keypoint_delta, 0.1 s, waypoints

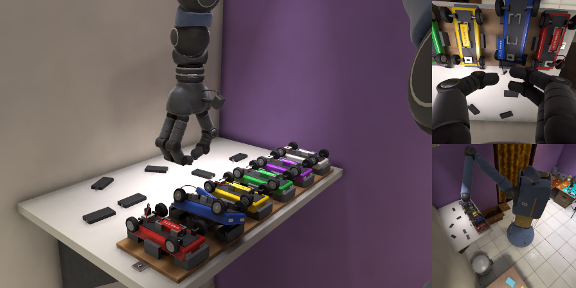R -50 290 775, 0 100 0, -63 0 -77, 17, tips 0 -20 158, 15 19 160, -15 19 160. Base. Camera 1231, 1 31 95, 100 -3 0

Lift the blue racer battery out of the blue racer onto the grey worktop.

R505502502498501492498499492t500500499i500500500m500500500 B500500500
